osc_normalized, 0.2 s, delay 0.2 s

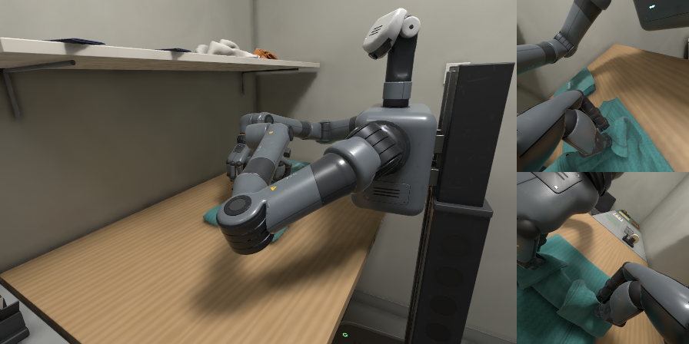R 525 -4 904, -1 0 -100, 9 100 0, 2, tips 16 34 124, 24 51 125, 6 53 125, -13 48 121. L 365 4 904, -1 0 -100, 10 100 0, 2, tips 15 -31 124, 24 -50 125, 6 -50 125, -13 -49 121. Base. Camera 27 836 1251, 43 -85 -31, -89 -45 -3

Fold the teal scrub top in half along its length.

[-0.009, -0.062, -0.074, 0.000, 0.000, 0.000, 1.00, 0.000, 0.000, 0.000, 0.000, 0.000, 0.000, 0.000, 0.000, 0.000, 0.000, 0.000, 0.000, -0.007, -0.066, -0.075, 0.000, 0.000, 0.000, 1.00, 0.000, 0.000, 0.000, 0.000, 0.000, 0.000, 0.000, 0.000, 0.000, 0.000, 0.000, 0.000, 0.000, 0.000, 0.000]
